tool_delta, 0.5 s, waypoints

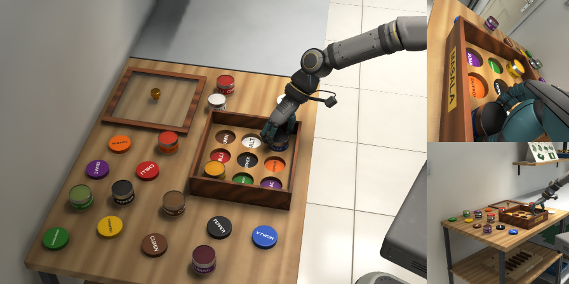R 162 1018 1005, -1 100 0, -84 -1 -55, 45, tips 13 10 104, 18 68 105, 3 67 105. Base. Camera 1887, 0 72 70, 100 1 0

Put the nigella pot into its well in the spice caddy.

R500499497500500500504t500498500i500503500m500502500
